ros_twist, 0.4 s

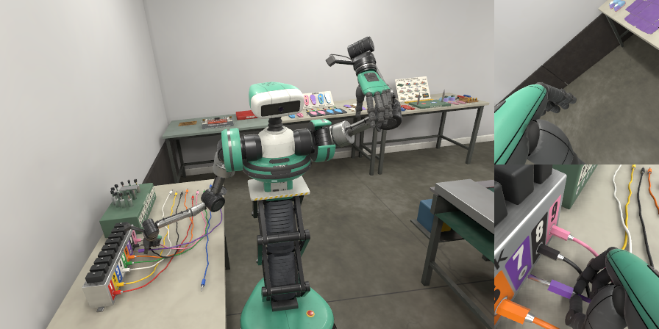R 86 -671 841, 12 -32 -94, -99 0 -12, 0, tips 18 37 107, 19 54 108, 7 46 62, -10 44 55, -22 42 51. L 406 223 1500, 0 0 -100, -100 0 0, 96, tips 15 12 123, 21 -106 124, 4 -106 125, -13 -107 122, -28 -104 102. Base. Camera 1262 -183 1766, -91 3 -40, 7 99 -9

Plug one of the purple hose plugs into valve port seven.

right_twist: {linear: {x: 0.006, y: -0.033, z: 0.007}, angular: {x: 0.00, y: 0.00, z: 0.00}}
right_gripper: {position: 0.000}
right_thumb: {thumb_x: 0.000, thumb_y: 0.004, thumb_z: -0.003}
right_index: {index_x: 0.001, index_y: -0.004, index_z: -0.003}
right_middle: {middle_x: 0.000, middle_y: 0.000, middle_z: 0.000}
right_ring: {ring_x: 0.000, ring_y: 0.000, ring_z: 0.000}
right_little: {little_x: 0.000, little_y: 0.000, little_z: 0.000}
left_twist: {linear: {x: 0.000, y: 0.000, z: 0.000}, angular: {x: 0.00, y: 0.00, z: 0.00}}
left_gripper: {position: 0.096}
left_thumb: {thumb_x: 0.000, thumb_y: 0.000, thumb_z: 0.000}
left_index: {index_x: 0.000, index_y: 0.000, index_z: 0.000}
left_middle: {middle_x: 0.000, middle_y: 0.000, middle_z: 0.000}
left_ring: {ring_x: 0.000, ring_y: 0.000, ring_z: 0.000}
left_little: {little_x: 0.000, little_y: 0.000, little_z: 0.000}
cmd_vel: {linear: {x: 0.000, y: 0.000}, angular: {z: 0.000}}
